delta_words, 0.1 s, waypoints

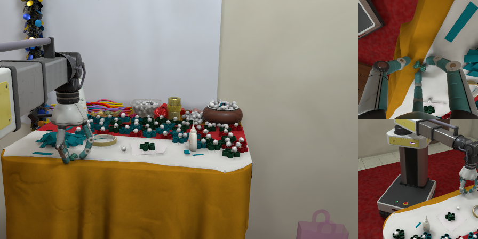R -289 356 964, 1 100 0, 23 0 97, 39, tips 0 -28 147, 24 14 146, -24 13 146. Camera 1142, 1 25 97, 100 -2 0

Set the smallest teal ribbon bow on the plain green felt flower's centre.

R right 0 tipaway 0 close 11t500507500i496498500m504498500
